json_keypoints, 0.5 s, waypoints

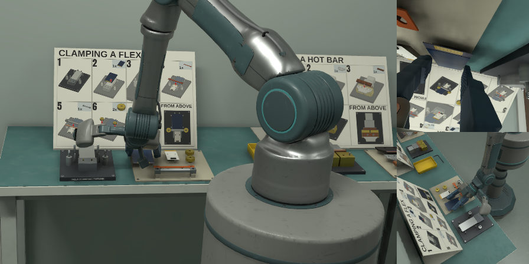R 640 216 31, 79 -4 -61, 10 99 6, 62. Camera -1053 498 727, 90 -25 -34, -24 -97 7
{"arm": {"points": [544.3, 221.6, 104.0, 635.5, 175.6, 28.9, 643.7, 257.0, 33.6]}}

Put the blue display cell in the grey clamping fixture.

{"arm": {"points": [544.3, 221.8, 101.1, 636.4, 184.3, 26.5, 642.8, 248.9, 30.2]}}
